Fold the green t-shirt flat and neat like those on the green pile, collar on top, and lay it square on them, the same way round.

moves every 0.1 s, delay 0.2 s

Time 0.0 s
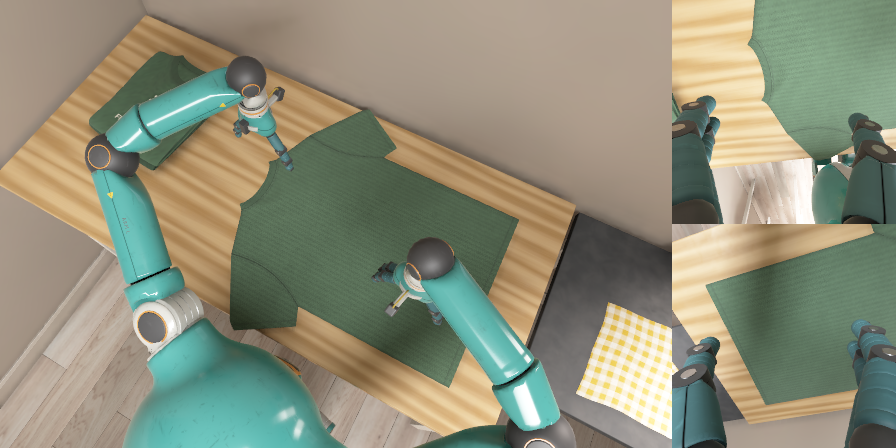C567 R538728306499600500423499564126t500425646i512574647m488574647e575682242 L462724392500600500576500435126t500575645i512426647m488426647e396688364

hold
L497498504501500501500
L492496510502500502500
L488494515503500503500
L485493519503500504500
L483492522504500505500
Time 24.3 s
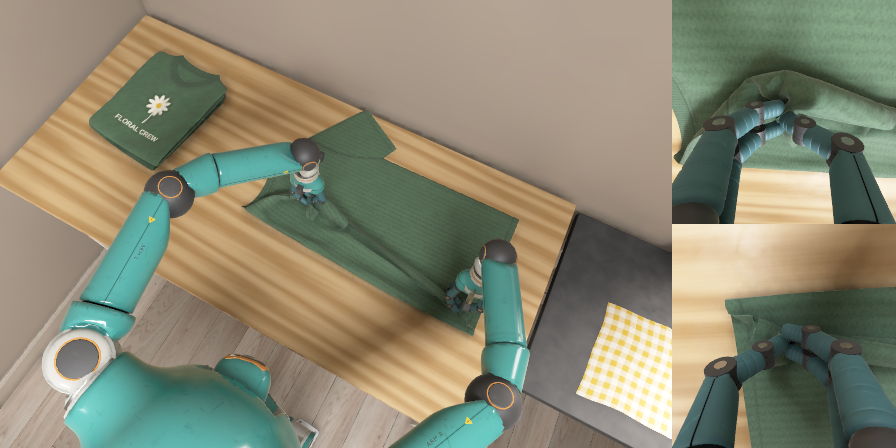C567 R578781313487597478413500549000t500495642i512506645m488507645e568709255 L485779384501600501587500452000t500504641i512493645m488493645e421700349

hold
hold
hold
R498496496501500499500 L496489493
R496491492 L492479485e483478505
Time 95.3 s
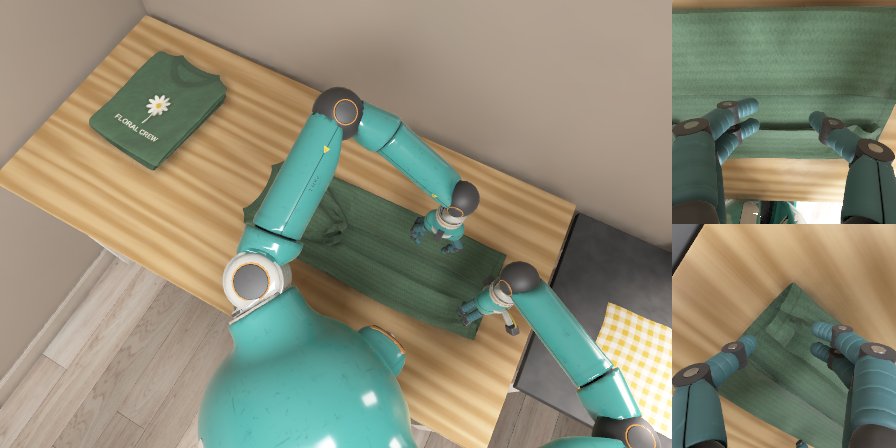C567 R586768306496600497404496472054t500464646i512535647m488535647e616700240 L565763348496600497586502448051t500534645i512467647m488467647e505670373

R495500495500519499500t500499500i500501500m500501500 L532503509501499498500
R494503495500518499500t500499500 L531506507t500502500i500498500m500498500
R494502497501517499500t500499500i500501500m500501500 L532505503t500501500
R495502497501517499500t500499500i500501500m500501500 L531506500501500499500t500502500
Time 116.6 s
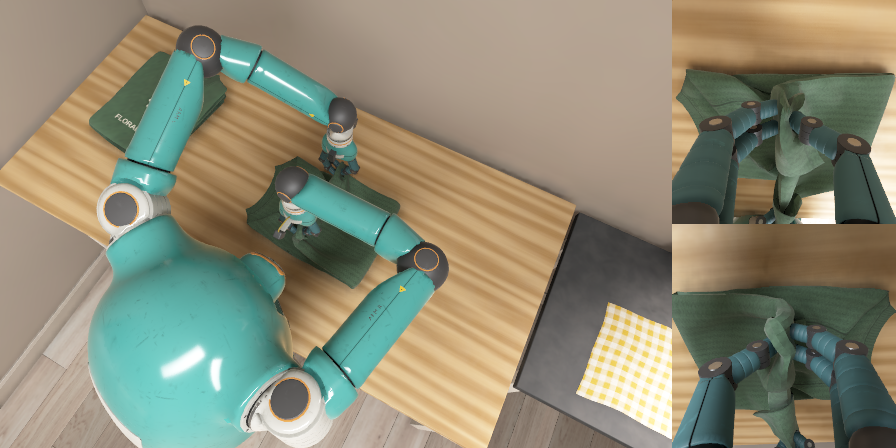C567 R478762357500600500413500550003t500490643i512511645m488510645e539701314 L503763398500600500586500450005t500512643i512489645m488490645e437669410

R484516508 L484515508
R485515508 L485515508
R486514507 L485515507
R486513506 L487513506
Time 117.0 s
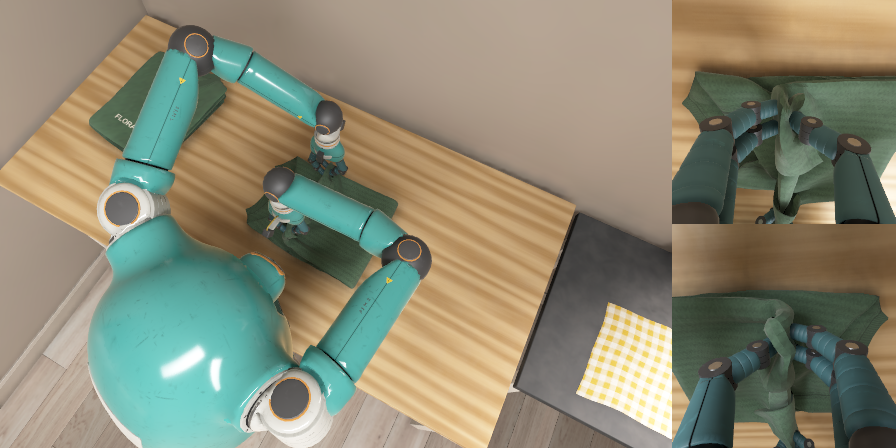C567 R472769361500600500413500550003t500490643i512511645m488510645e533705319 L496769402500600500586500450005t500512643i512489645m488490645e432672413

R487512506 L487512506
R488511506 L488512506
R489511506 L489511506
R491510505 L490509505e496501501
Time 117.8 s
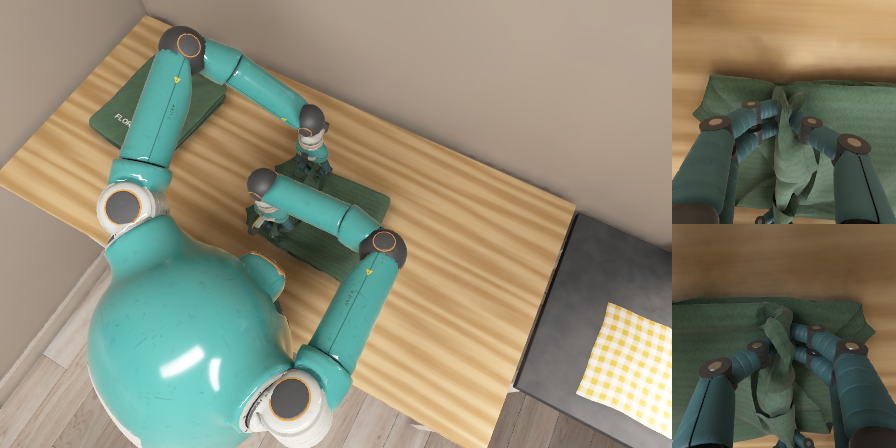C567 R463778365500600500413500550004t500490643i512511645m488510645e524711323 L487778406500600500586500450005t500512643i512489645m488490645e427675415

L500500500
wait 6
Rt500520490i500483492m500484493 Lt500479489m500517492
Rt500517491i500485493m500486494 Lt500481490i500515493m500515493
Rt500516492i500486494m500487494 Lt500482491i500514494m500514494
Rt500512495i500489496m500490496 L500499500t500486494i500511496m500511496
R500499500t500501499i500499499m500499499 Lt500497499i500501499m500501499
Rt500493502i500505501m500506501 Lt500505502i500495501m500495501
Rt500492502i500506501m500507501 L501500500t500506502i500494501m500493501
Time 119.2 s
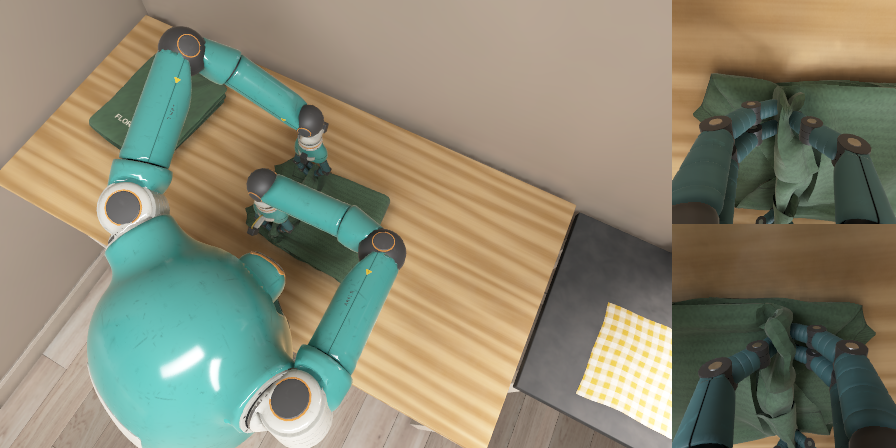C567 R463778365500600500413500550004t500489644i512511646m488511645e524711323 L487778406500600500586500450006t500512644i512489645m488489646e427675415

Rt500492502i500506501m500506501 Lt500506502i500494501m500494501
Rt500493501i500505500m500505501 Lt500506500i500494500m500495500
Ri500504500 Lt500505500i500496500m500496500
R501499500t500498500m500502500 L500499500t500503500m500498500
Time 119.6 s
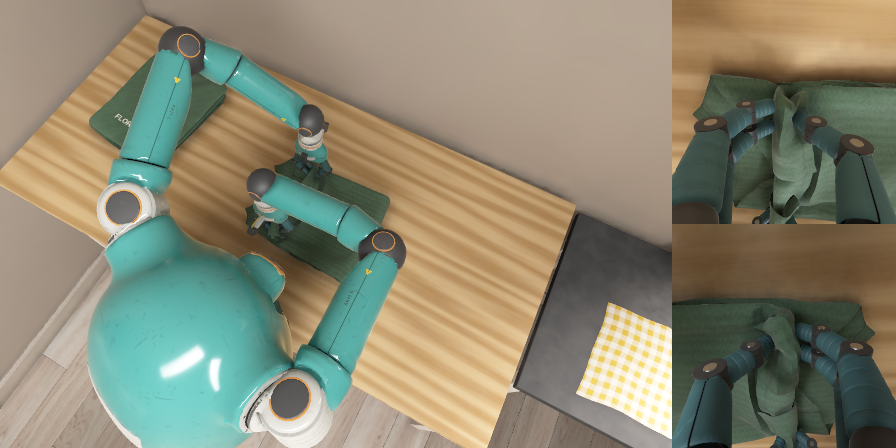C567 R463777365500600500413500550019t500481646i512517647m488518646e524710323 L487778406500600500587500450019t500518646i512483647m488482647e427675415

Lt500501500
Rt500498500i500503500m500503500 Lt500503500i500497500m500497500
Ri500503500m500503500
Rm500503500
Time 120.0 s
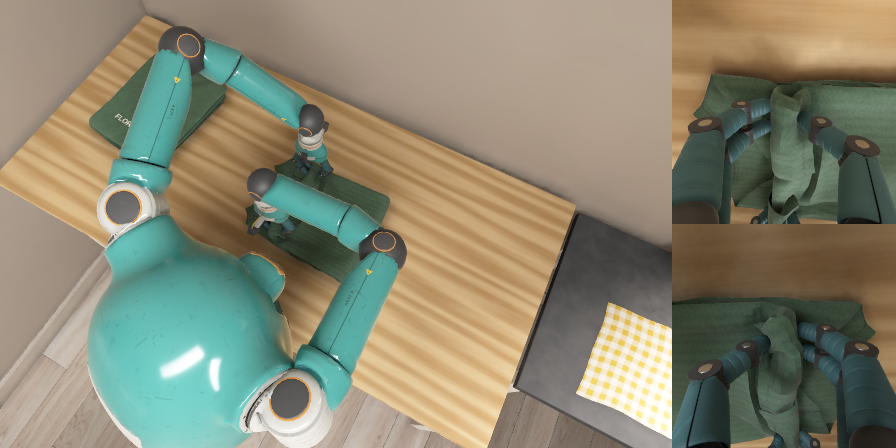C567 R463777365500600500413500550026t500478646i512521647m488520647e524710323 L487778406500600500586500450026t500522646i512479647m488479647e427675415

hold
Rt500498500i500503500m500503500 Lt500503500i500497500m500497500
Rt500496500i500504500m500504500 L500500499i500497500m500496500
R500499500i500503500m500503500 L500499499i500497500m500497500
hold
Rt500498500i500502500m500502500 Lt500503500i500497500m500497500
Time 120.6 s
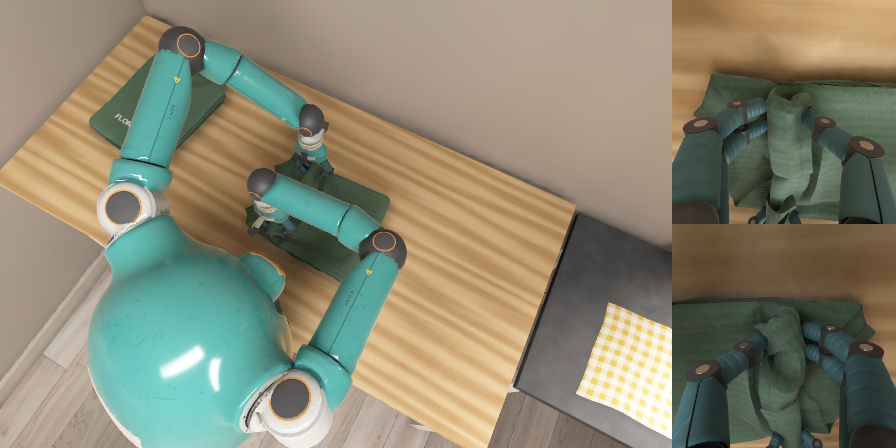C567 R463777365500600500413500550035t500474646i512525647m488526647e524710323 L487778406500600500587500450035t500527646i512475647m488475647e427675415

Rt500497500i500503500m500503500 Lt500503500i500497500m500497500
hold
hold
hold
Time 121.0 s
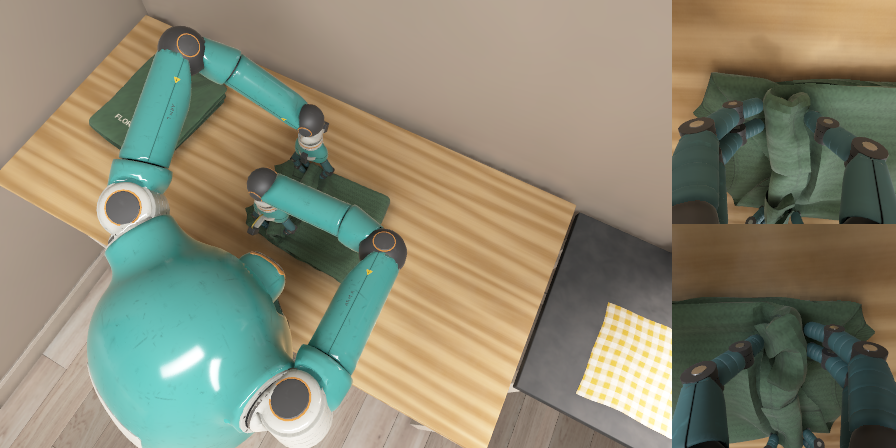C567 R463777365500600500413500550042t500470646i512529647m488529647e524710323 L487777406500600500586500450042t500530646i512471647m488471647e427675415

hold
Rt500498500i500503500m500503500 Lt500503500i500497500m500497500
Rt500497500i500504500 Lt500504500m500496500
R500499500 L500499500i500497500
hold
Rt500497500i500502500m500503500 Lt500502500i500497500m500497500
Rt500496500i500503500m500504500 Lt500503500i500496500m500497500
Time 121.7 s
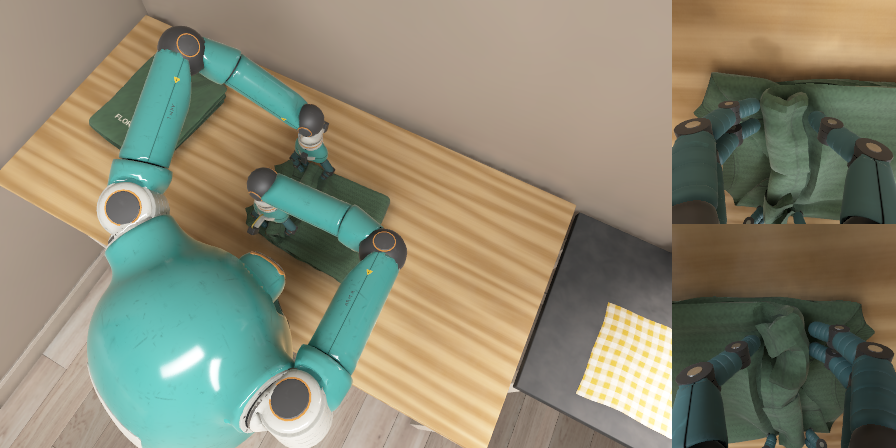C567 R463777365500600500413500550048t500467646i512533647m488532647e524710323 L487777406500600500586500450049t500534646i512468647m488467647e427674415

L501500500
hold
Rt500498500i500503500m500503500 L500500500t500503500i500497500m500497500
Rt500497500i500504500m500504500 Lt500504500i500497500m500496500
R501499500 Li500497500
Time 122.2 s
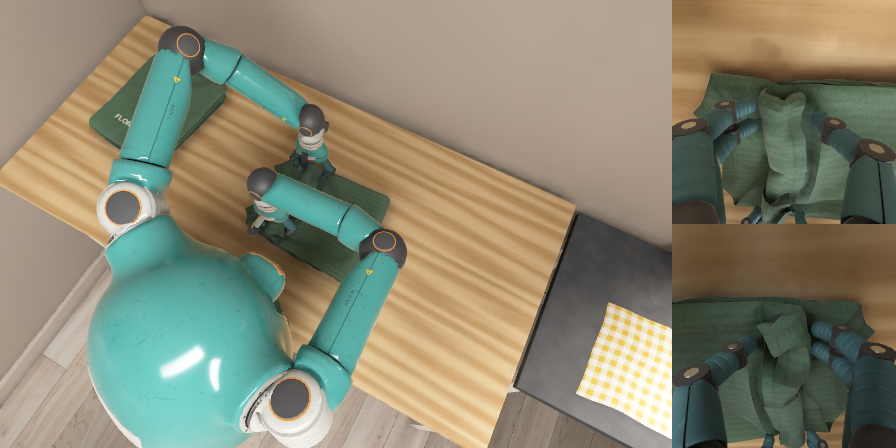C567 R463777365500600500413500550055t500463646i512535647m488535647e524710323 L487777406500600500586500450055t500536646i512465647m488465647e427674415

hold
Rt500497500i500503500m500503500 Lt500503500i500497500m500497500
Rt500496500i500504500m500503500 L500499500t500503500i500496500m500496500
Lt500503500m500497500
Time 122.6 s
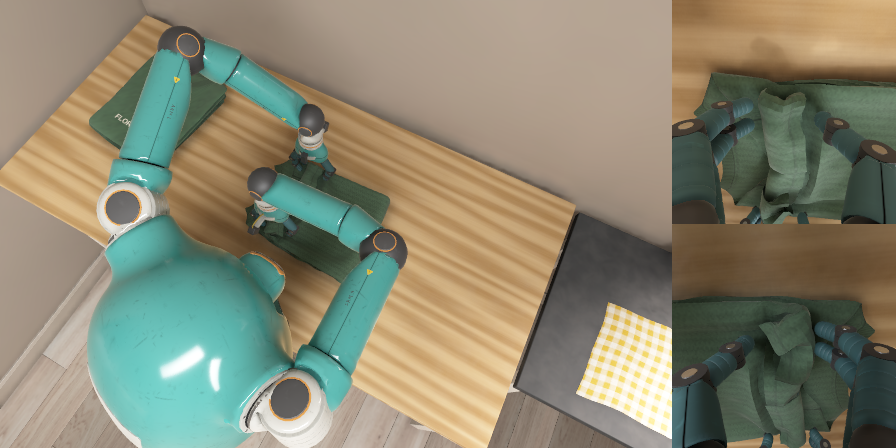C567 R463776365500600500413500550061t500460646i512539647m488539647e525710323 L487777406500600500586500450062t500540646i512461647m488461647e427674415

hold
Rt500497500i500503500m500503500 Lt500503500i500497500m500497500
R500500499t500497500i500503500m500504500 Lt500504500i500497500m500496500
Lt500503500i500497500m500497500
R500499500
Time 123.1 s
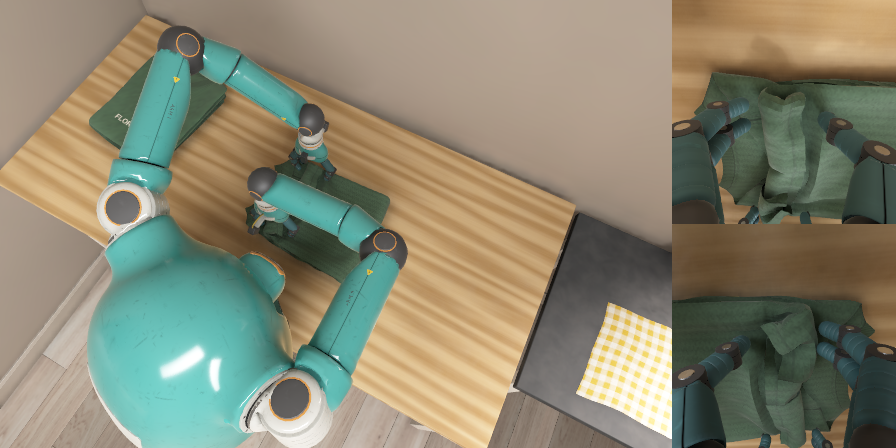C567 R463776365500600500413500550070t500456646i512543647m488543647e525710323 L487777406500600500586500450071t500544646i512457647m488457647e427674415

Rt500496500i500504500m500504500 L501499500t500503500i500496500m500497500
Lt500503500m500496500
Lt500503500
hold
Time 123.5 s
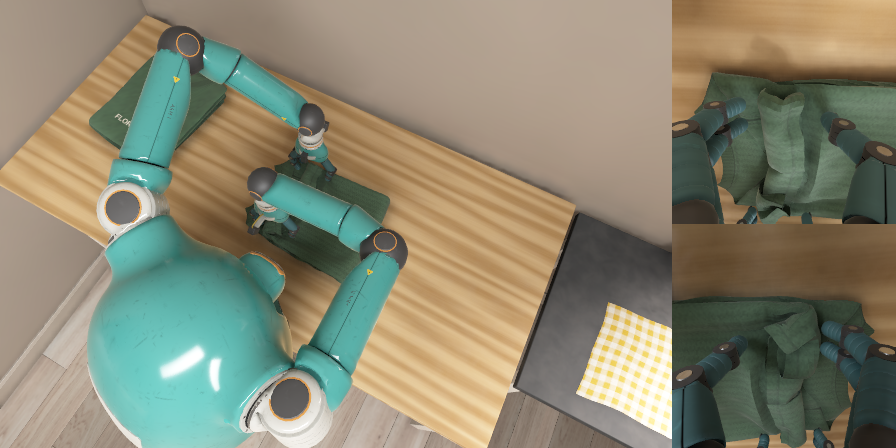C567 R463776365500600500413500550077t500452646i512546647m488547647e525710323 L487777406500600500586500450077t500547646i512454647m488454647e427674415

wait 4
R500502502t500501500i500499500m500499500 L496502498t500499500i500501500m500501500
R499505505t500502500i500498500m500498500 L493505497t500498500i500502500m500502500
R498506506t500504500 L491506498t500495500i500503500
R497505506t500502500i500498500m500498500 L491505499t500498500m500503500
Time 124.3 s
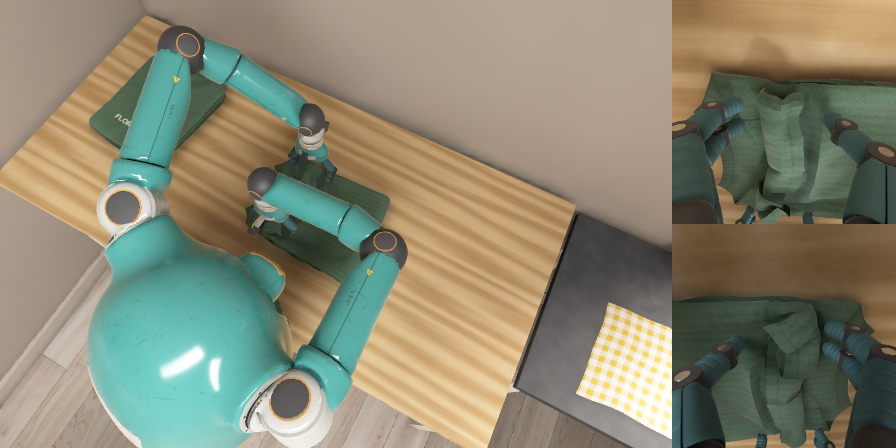C567 R463777366500600500413500550078t500452646i512547647m488547647e524710323 L486777405500600500586500450079t500548646i512453647m488452647e426674415

R495503505t500504500i500497500m500497500 L491503501t500498500i500502500
R493501505t500501500i500498500 L491501503t500494500i500506500m500506500
R491500506t500503500i500497500m500497500 L490500504499500500500t500500499i500502500m500501500
R490500506t500500499i500499500m500499500 L490500505t500495500i500506500m500505500
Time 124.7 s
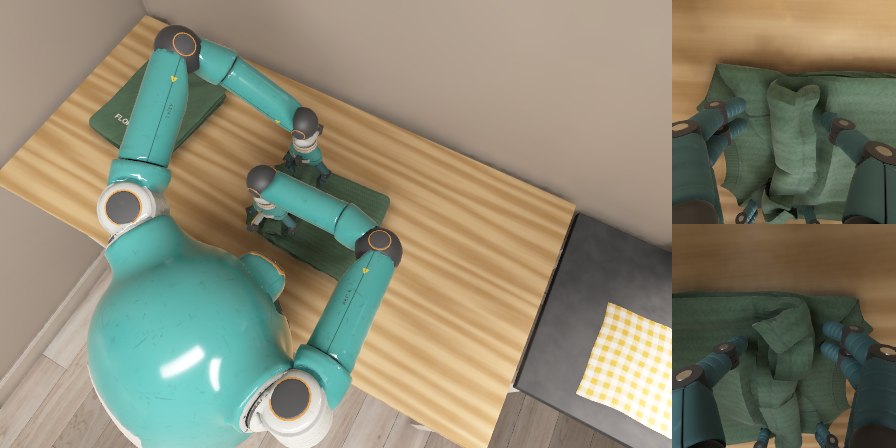C567 R461779368499600500413500550072t500455646i512545647m488545647e521711325 L482779405500600500587500450073t500545646i512455647m488455647e423675416

R490500506t500503500i500498500m500498500 L489500506t500501500i500499500m500500499
R489499506t500500499i500500499m500500499 L489499506t500499500i500501500
R489498506t500504500i500497500m500497500 L489499506i500499500m500500499
R489498506t500502500i500497500m500497500 L489498506i500501500m500501500
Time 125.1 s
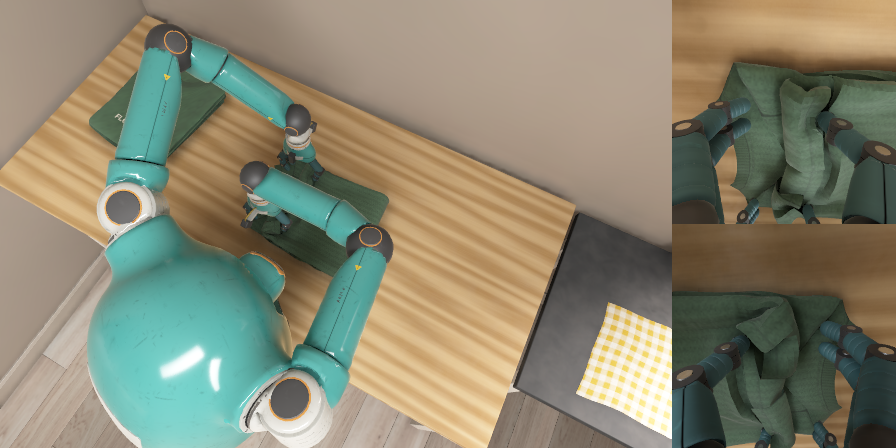C567 R457779371500600500413500550069t500457645i512543647m488543647e516711327 L478779408500600500587499450067t500542646i512459647m488458646e418675417

R489498507t500505500i500496500m500496500 L488498506t500496500i500503500m500504501
R488498507t500502500 L488498507t500497500
R488498506t500504500i500497500m500497500 L489498507t500496500i500503500m500503500
R488499506t500507499i500494499m500494499 L489498506t500491499i500507499m500507499
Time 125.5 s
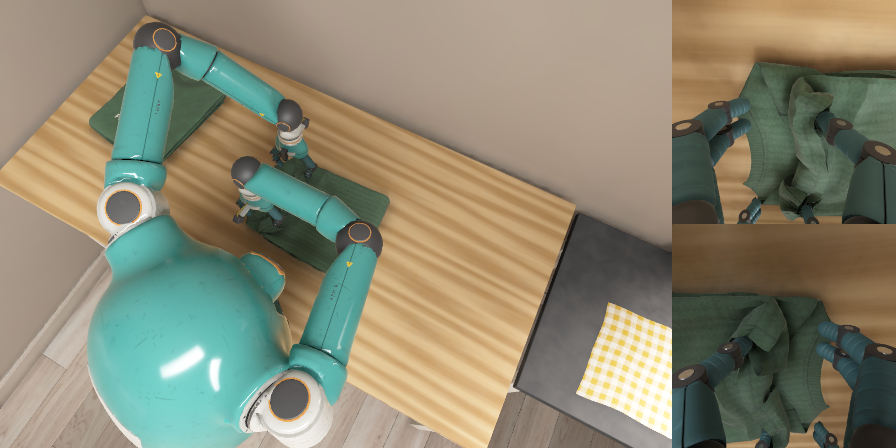C567 R452778374500600500413500550062t500460645i512540647m488540647e511711329 L473778410500600500587499450064t500541645i512460647m488460646e413674417

R489499507t500502500i500499500m500499500 L489499506t500498500i500502500m500502500
R488500507t500505500i500496500m500496500 L488501507t500494500i500505500m500505500
R489501507t500498501i500500501m500500501 L488502507t500502500i500499500m500500501
R489502506t500500501 L489502506t500499500i500501500
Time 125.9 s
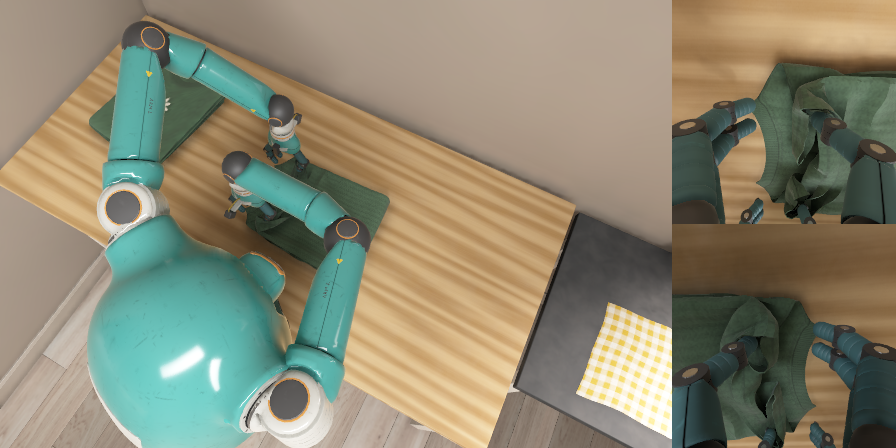C567 R447777376500600500413500550054t500465645i512536646m488536646e505711331 L468778413500600500587499450054t500535645i512465646m488464646e407674418

R489502506t500499500i500499500m500499500 L489501506t500501500m500500501
R489501506t500501500i500499500m500499500 L488501506m500501500
R490500506t500504499i500497499m500497499 L489501506t500496500i500503500m500504499
R491499505t500501500i500498500m500498500 L491499505t500500501i500500501m500501499
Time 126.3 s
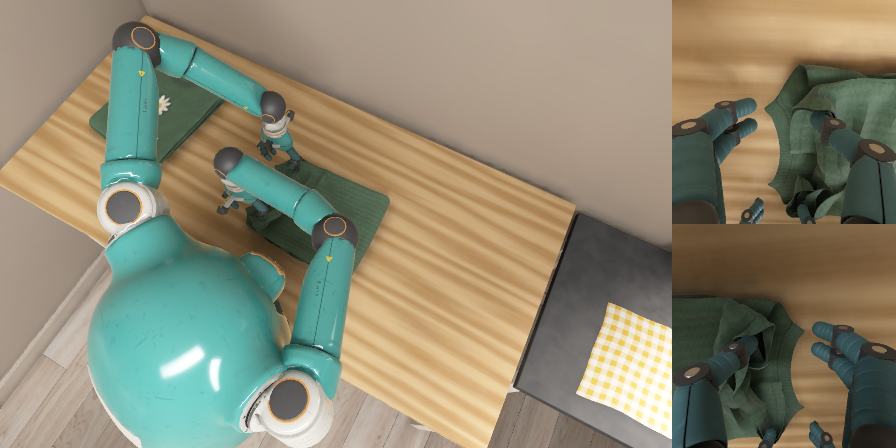C567 R442778379499600500413500550053t500465646i512535647m488535647e499712332 L463778416500600500587499450053t500535645i512465646m488465647e402675418

R494496503t500503500i500497500m500497500 L495496503t500497500i500503500m500503500
R497492502t500499500i500499500m500499500 L497492501t500501500i500501500m500499500
R499490501 L499490500i500501500
R500489500500499499500 L501489500m500499500
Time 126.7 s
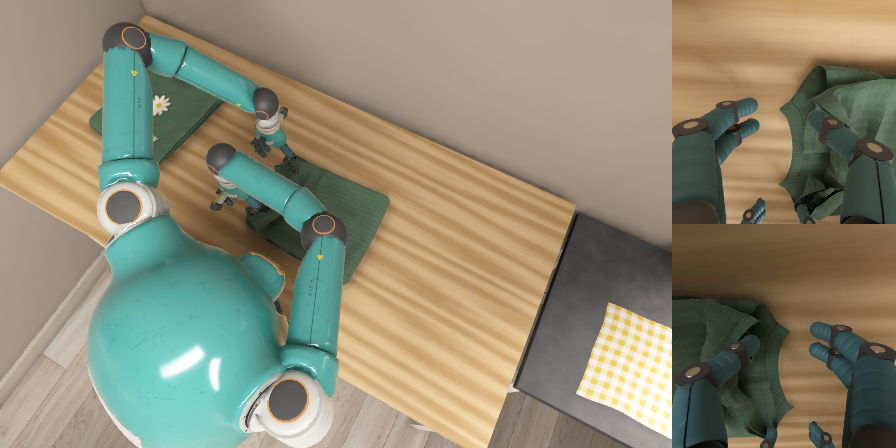C567 R439777381499600500414500550048t500467645i512533647m488533647e496711332 L460777418500600500587499450049t500533646i512467647m488468647e399674417

R501488499 L501488500
R501489499500500500500 L501489500
R500493500 L501493500
hold
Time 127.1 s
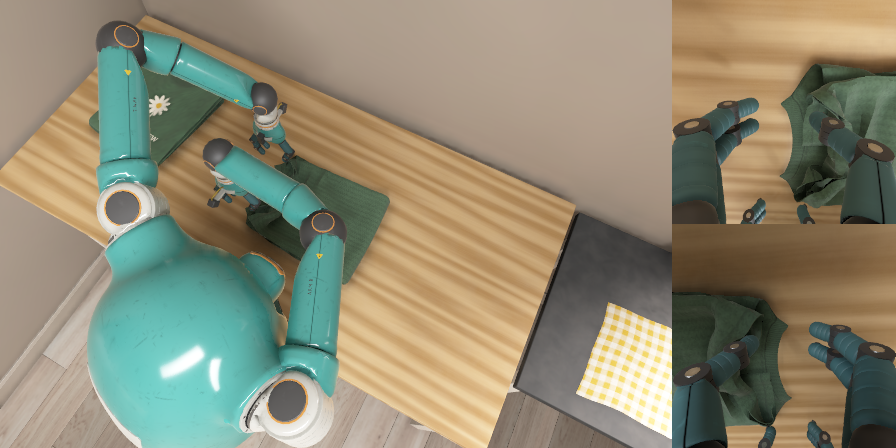C567 R439772381500600500413500549049t500466645i512533646m488533646e496708333 L460772418500600500587500450050t500534645i512467647m488467647e397672417

hold
hold
R501499498t500498500i500502500m500502500 L503499495
R501498495t500496500i500504500m500504500 L506498490
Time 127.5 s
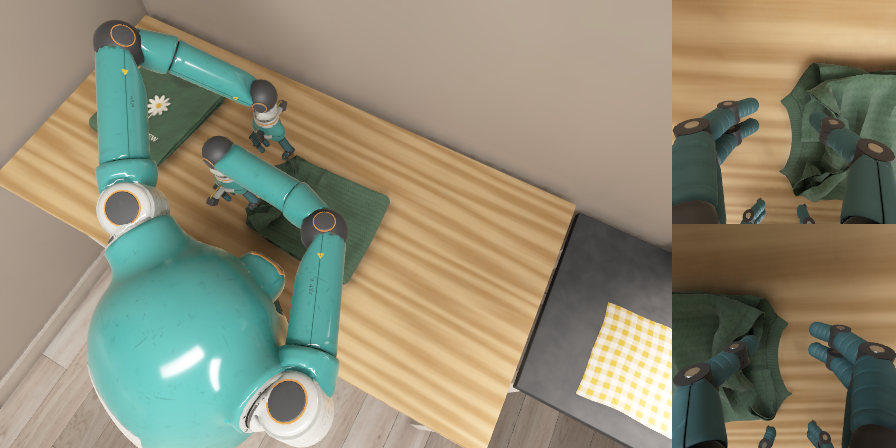C567 R439771381500600500413500550049t500466645i512533646m488533646e496708333 L460771418500600500587500450050t500534645i512467647m488467647e397672416

R501497493 L509496486
R501496492t500496500i500504500m500504500 L510496484
R502496491t500497500i500504500m500504500 L512497482
R503496490t500496500i500504500m500504500 L513498480e519494499
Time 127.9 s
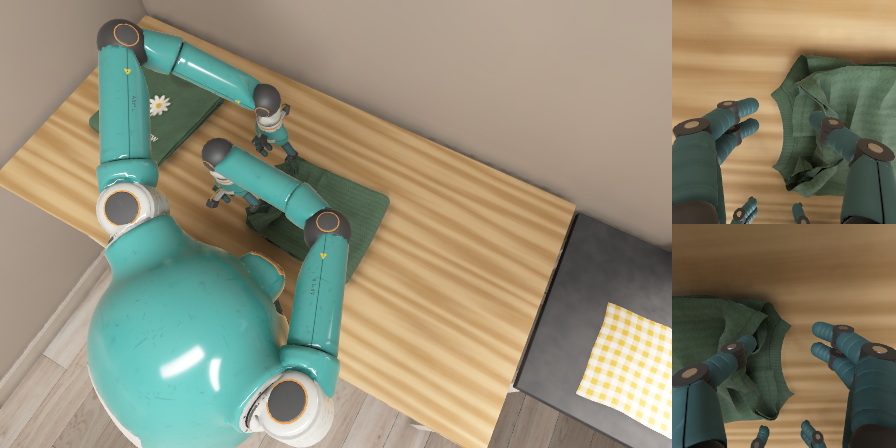C567 R439769378500600500413500550057t500462645i512536646m488536646e498707333 L464770412500600500587500450050t500534645i512467647m488467647e400671416

R504496490t500496500i500505500m500505500e510496499 L514498479
R504497490t500496500 L514498478
R505497490t500495500i500505500m500505500 L514498477
R505498489 L514500477
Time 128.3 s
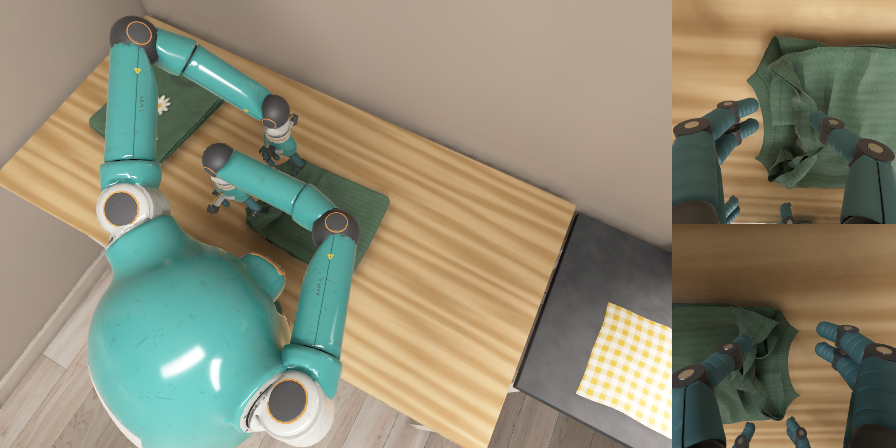C567 R441768374500600500413500550066t500458645i512541646m488541646e503706332 L469769403500600500587500450050t500534645i512467647m488467647e408669416

R506498490t500495500i500505500m500505500 L514501478
R506499491 L513502479
R506499492t500496500i500505500m500505500 L511502481
R506499493t500497500 L511502484
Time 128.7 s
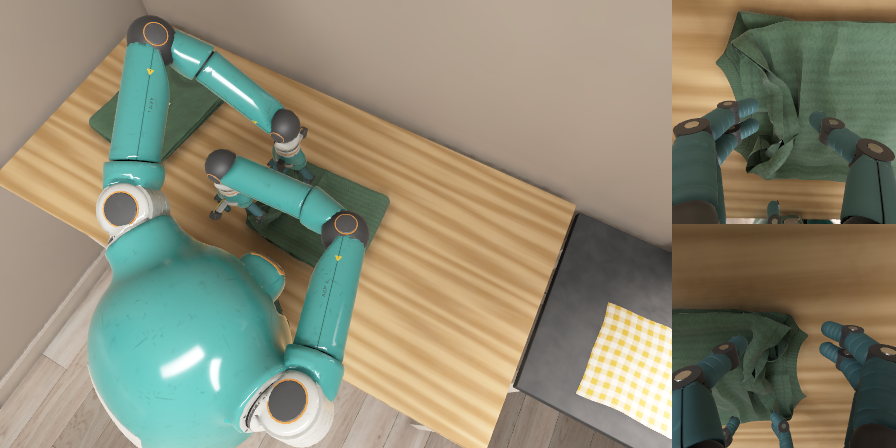C567 R443767370500600500413500550076t500453645i512546646m488546646e507706331 L475769394500600500587500450050t500534645i512467647m488467647e417669415

R505500495t500496500i500504500m500504500 L509503486500500500500
R504500496 L507503488
R502500497 L504502493
hold
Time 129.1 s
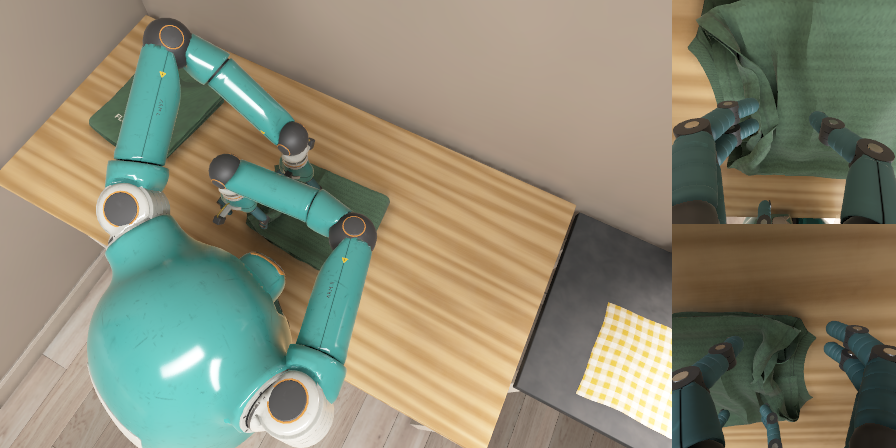C567 R446767367500600500413500550084t500449645i512550647m488550647e510706330 L479770387500600500587500450050t500534645i512467647m488467647e423669414

R500500500
hold
hold
L496505500
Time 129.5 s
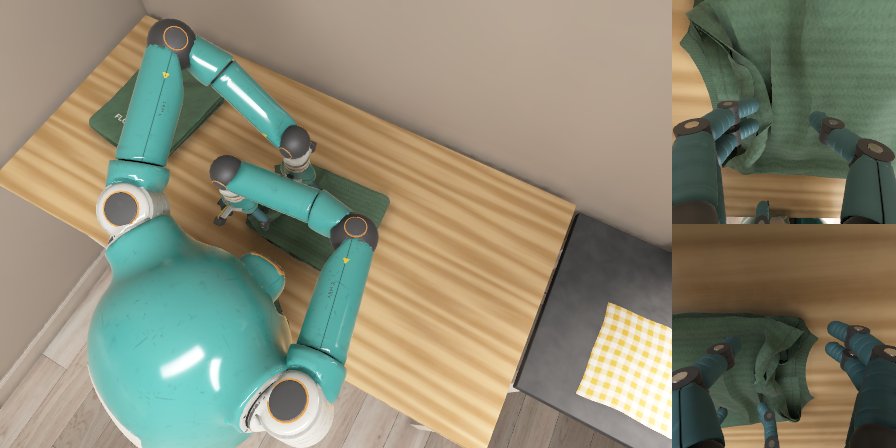C567 R446767367500600500413500550085t500448645i512550646m488550647e510706330 L479770387500600500587500450050t500534645i512467647m488467647e424669414

L492510500
L489512501e497504502
L489512501e499504501
L490511501
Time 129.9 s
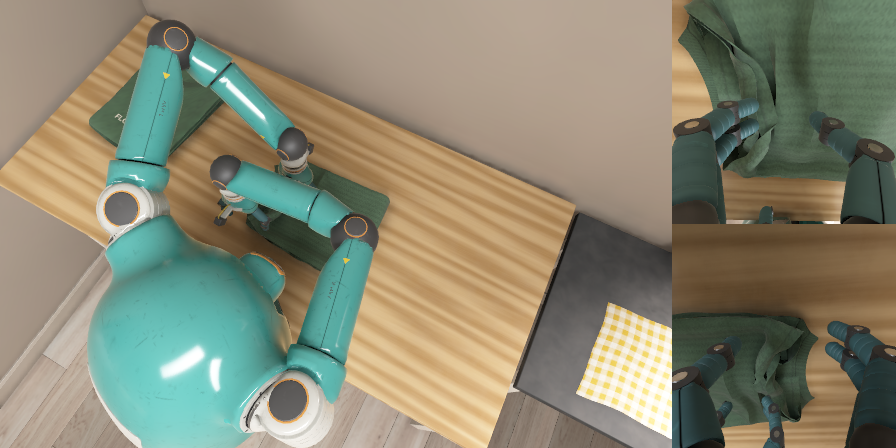C567 R446767367500600500413500550085t500448645i512550646m488550647e511706330 L476774387500600500587500450050t500534645i512467647m488467647e423671415

L489510501
L488507503
L487505505
L486503505
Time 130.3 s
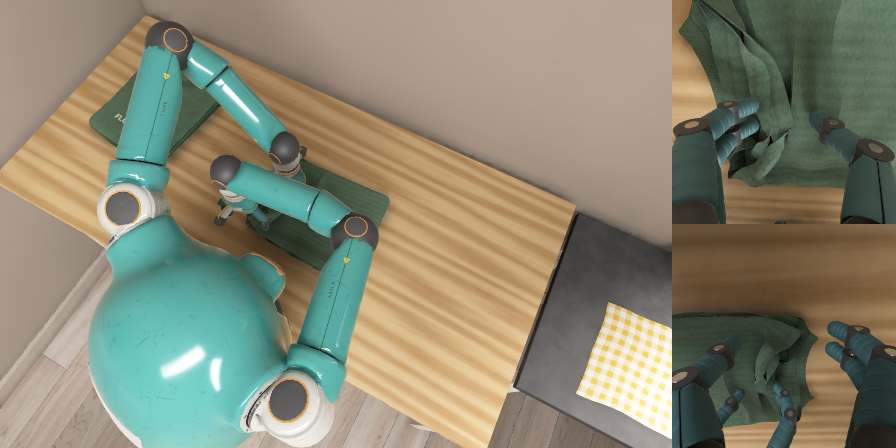C567 R446767367500600500413500550085t500448645i512550646m488550647e511707330 L472778388500600500587500450050t500534645i512467647m488467647e420672416

L486501505
L487500506
L487501507
L488501506
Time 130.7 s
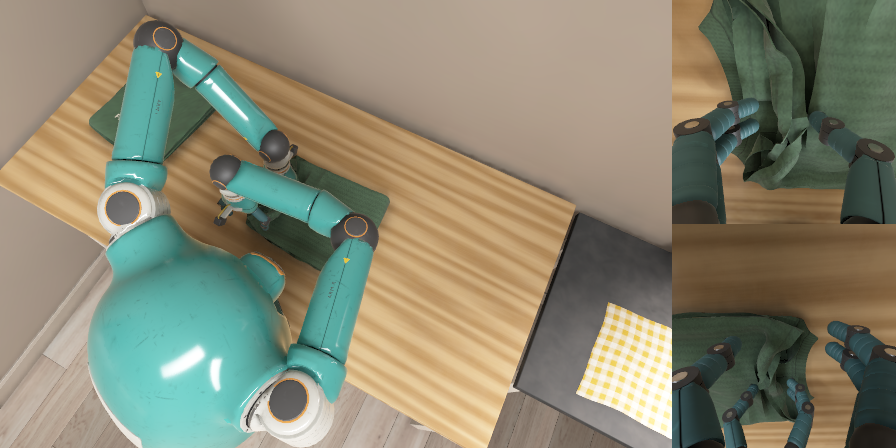C567 R446767367500600500413500550085t500448645i512550646m488550647e511707330 L466779390500600500587500450050t500534645i512467647m488467647e414673417

L488500506
L488500507e484505501
L488501507e481508502
L489502507e484505501
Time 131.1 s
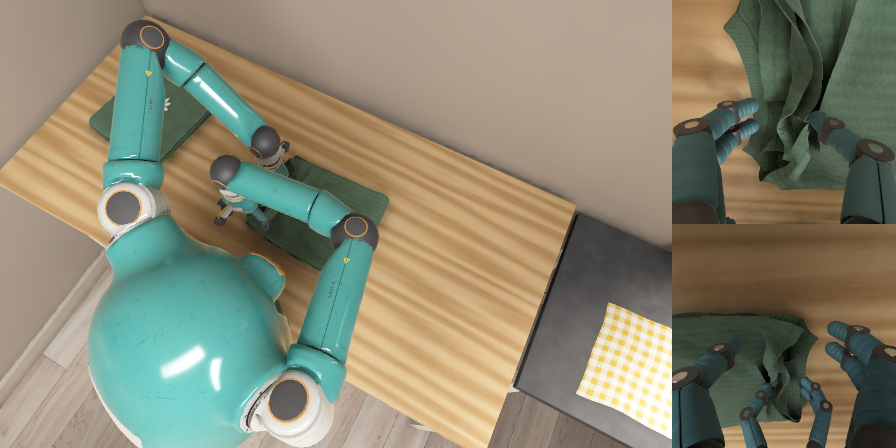C567 R446767367500600500413500550085t500448645i512550646m488550647e511707330 L461779393500600500587500450051t500534645i512467647m488467647e407674418

L489502507
L489502506
L488502506
L488502506t500499500
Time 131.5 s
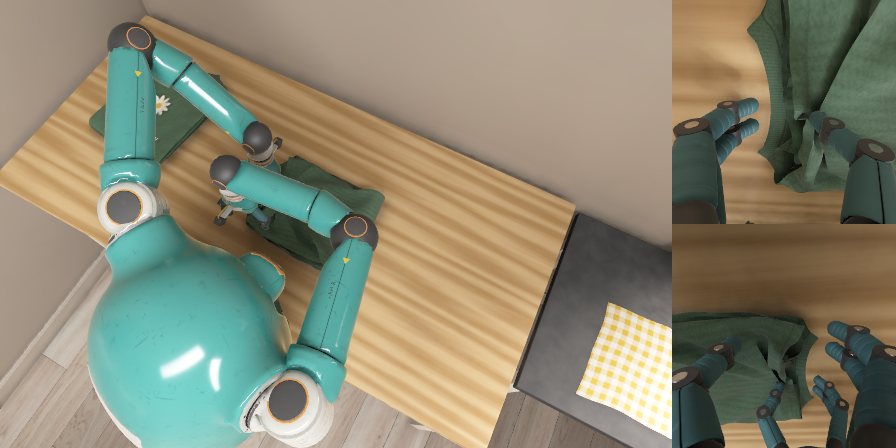C567 R446767367500600500413500550085t500448645i512550646m488550647e510706330 L456780396500600500587500450051t500535645i512467647m488467647e401675418

L488502506
L490500506e483505499
L492498506e483505499
L494495506
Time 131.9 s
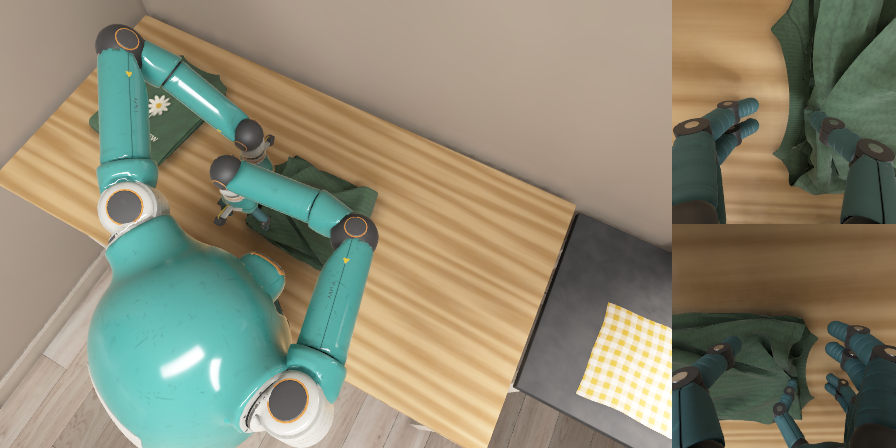C567 R446767367500600500413500550085t500448645i512550646m488550647e510706330 L451780399500600500587500450050t500534645i512467647m488467647e394676417

L496491505
L499488504
L500487504
L500486505t500499500
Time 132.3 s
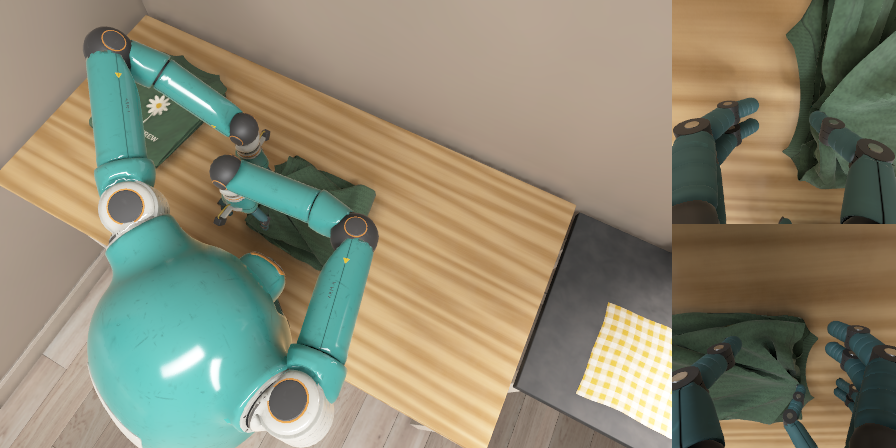C567 R446767367500600500413500550085t500448645i512550646m488550647e511706330 L449777401500600500587500450050t500534645i512467647m488467647e389676416

L501486505t500501500i500498500m500499500
L504489505
L508493505t500504500i500496500m500496500
L512494506
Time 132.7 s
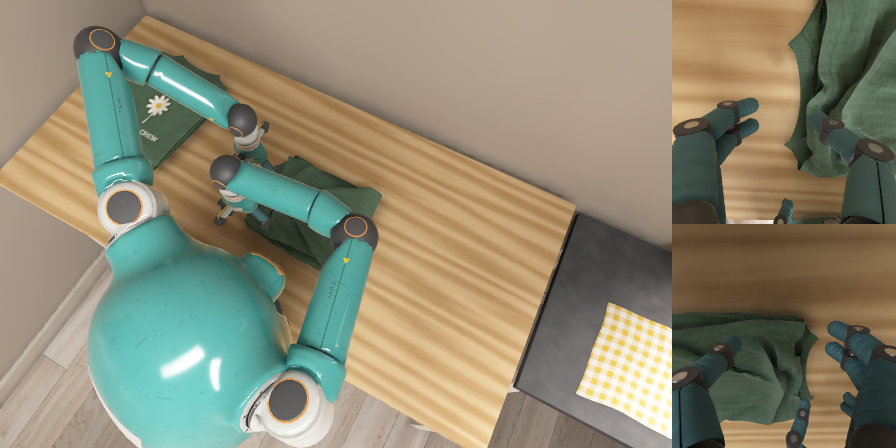C567 R446767367500600500413500550085t500448645i512550646m488550647e511706330 L450771403500600500587500450051t500535645i512466647m488466647e386674415

L514494507t500504500i500496500m500496500
L516494508t500504500i500495500m500496500
L518495508t500504500
L520496508t500506500i500494500m500494500
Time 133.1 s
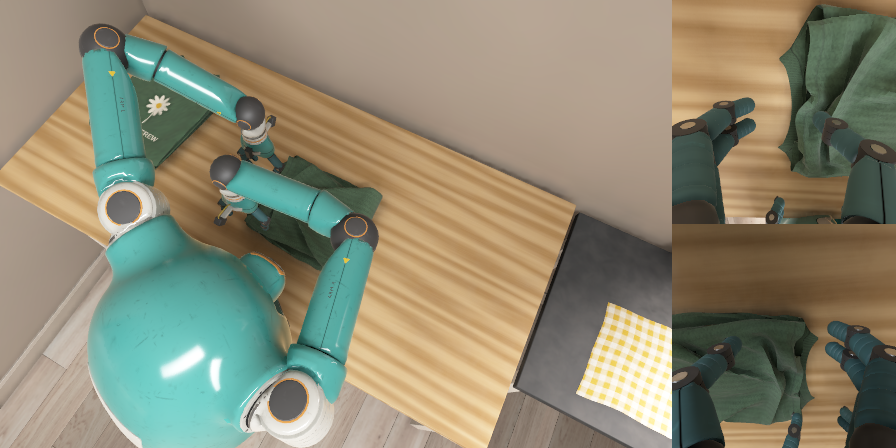C567 R446767367500600500413500550085t500448645i512550646m488550647e511706330 L456769406500600500587500450060t500539645i512462647m488462647e391673416

L520497508t500504500i500497500m500496500e520496502
L520498508t500506500i500494500m500494500
L520499507t500504500i500496500
L518500506t500506500i500494500m500494500
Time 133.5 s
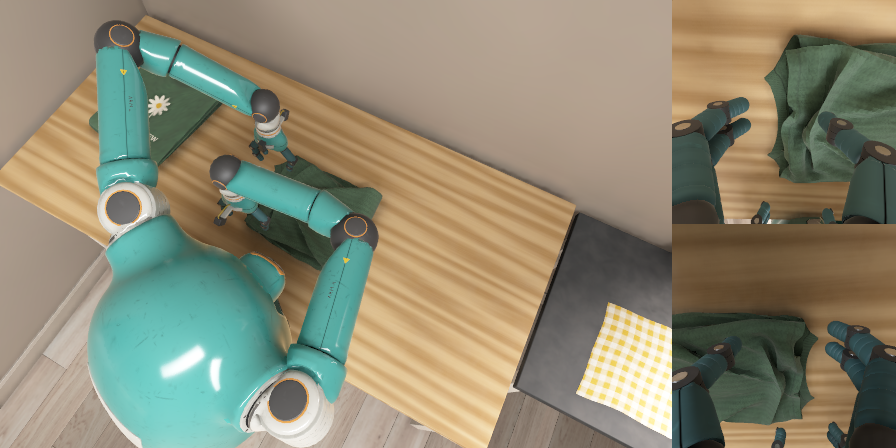C567 R446767367500600500413500550085t500448645i512550646m488550647e511707330 L464767409500600500587500450070t500544646i512457647m488457647e399672417

L517501506t500504500m500496500
L514502504t500504500i500495500m500495500
L511502503t500503500
L507501502
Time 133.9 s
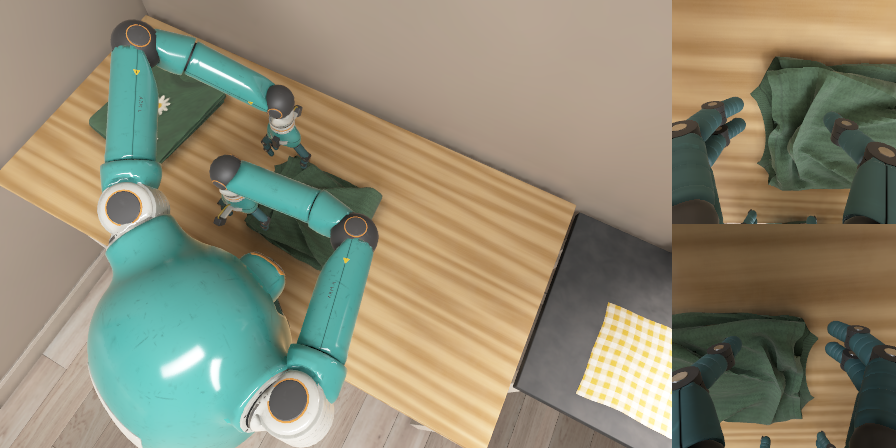C567 R446767367500600500413500550085t500448645i512550646m488550647e511706330 L472768411500600500587500450081t500550646i512452647m488452647e406673417

hold
hold
hold
R501503501t500505500i500498500m500498500 L500502500t500496500m500501500
R503505502t500509500i500495500m500495500 L501504501t500491500i500504500m500505500
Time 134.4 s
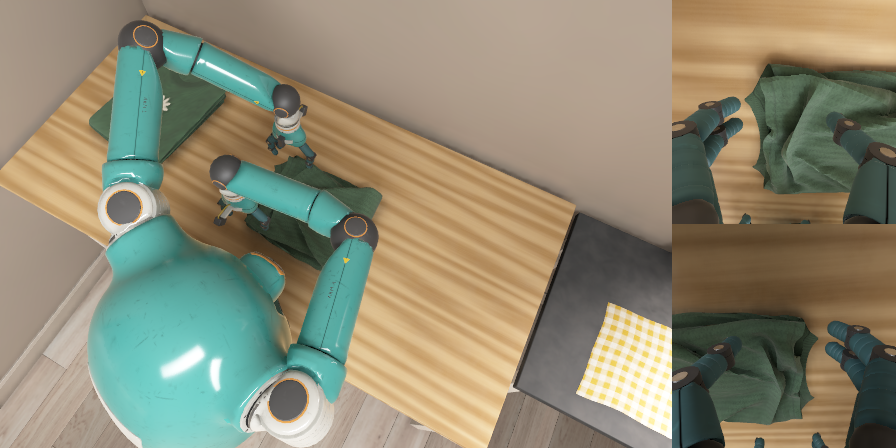C567 R446767367500600500413500550085t500448645i512550646m488550647e511707330 L473768412500600500587500450085t500552646i512450647m488450647e408674418

R503506503t500503500i500499500m500499500 L501505501t500495500
R503505503t500508500i500494500m500494500 L501505501i500504500m500505500
R502505502t500499500i500496500m500496500 L501505501i500504500m500505500
R502505502t500501500i500495500m500495500 L501505501t500499500i500504500m500505500
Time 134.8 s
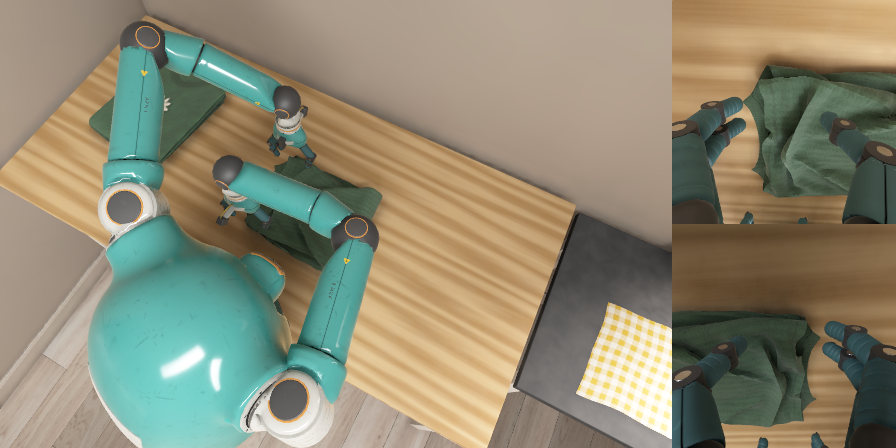C567 R447769368500600500413500550076t500455645i512547646m488547647e511708330 L474770412500600500587500450075t500546646i512453647m488454647e409674418

R503506503t500502500i500495500m500495500 L501505501i500504500m500505500
R503506503i500497500m500497500 L501504501t500494500i500505500m500505500
R502505502t500513499i500491500m500491500 L501504501t500496500i500505500m500505500
R502505502t500505500i500495500m500495500 L501505501t500495500i500505500m500505500
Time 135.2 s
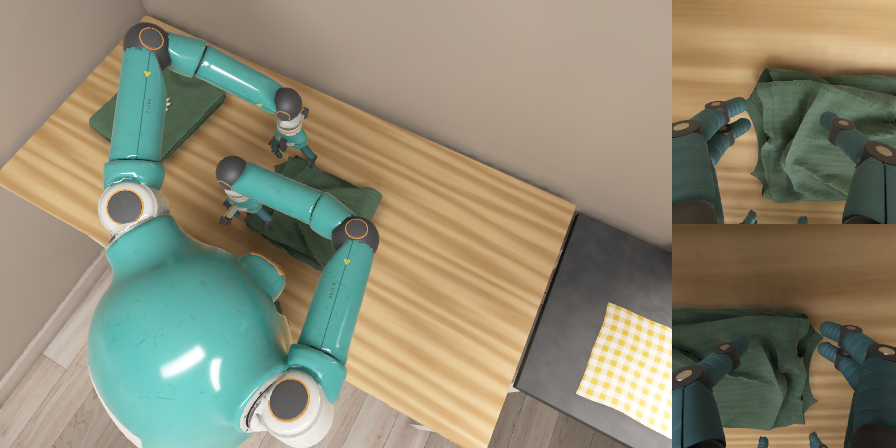C567 R448771369500600500413500550067t500457645i512542646m488541646e511709329 L474772412500600500587500450069t500544646i512457647m488460647e410675418

R503506502t500505500i500495500m500495500 L501505501t500495500i500505500m500505500
R503506503t500503500i500497500m500497500 L501505501t500495500i500505500m500505500
R503505503t500513498i500491499m500491499 L501505501t500495500i500505500m500505500
R502505502t500505500i500495500m500495500 L501505501t500495500i500505500m500505500
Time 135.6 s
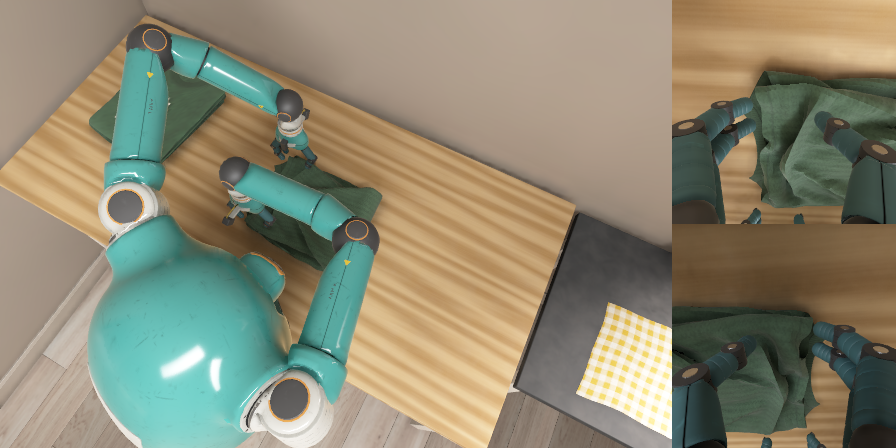C567 R449774370500600500413500550054t500465645i512536647m488536647e511710329 L475774413500600500587500450057t500538646i512463647m488465647e411677418

R502506502t500503500i500495500m500495500 L501504501t500495500i500505500m500505500
R502506502t500501500i500499500m500499500 L501505501t500495500i500506500m500505500
R501506502t500507499i500495499m500495499 L501506501t500497500i500502500m500501500
R500506501t500500501i500499500m500499500 L500507501t500493499i500505499m500505499
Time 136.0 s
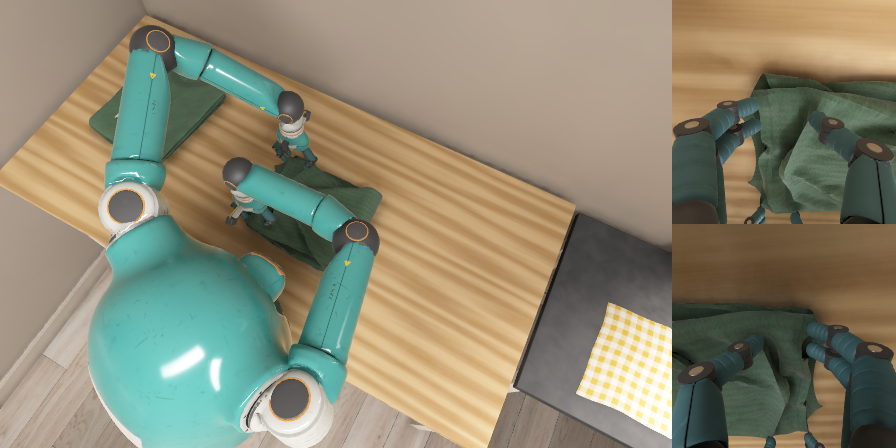C567 R450776371500600500413500550041t500471645i512530646m488530646e511712329 L475776413500600500587500450046t500532646i512469647m488471647e412678419

R500507500t500503500i500496500m500496500 L500507500t500497500i500503500m500502500
R500507500t500498501i500499501m500499501 L499507500t500496499i500504499m500504499
R500507501t500502500i500499500m500499500 L499507500t500499500i500502500m500500501e503501500
R499507501t500499500i500501500m500501500 L499507501e503501500
